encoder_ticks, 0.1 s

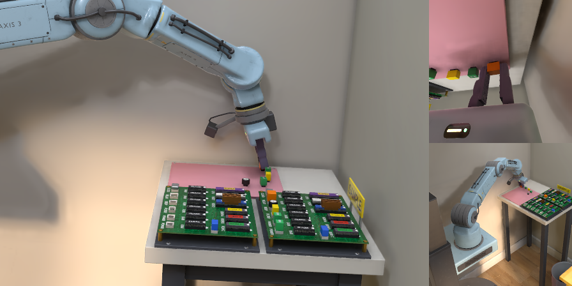R joints -27 73 -7 43 -14 56 8, 757 303 21, 29 2 -96, -6 100 0, 18. Torso joints 420. Camera 630 -1143 416, 2 97 -24, 100 0 6
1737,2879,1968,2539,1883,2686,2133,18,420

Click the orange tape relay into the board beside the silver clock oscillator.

1739,2842,1969,2586,1885,2675,2131,0,421
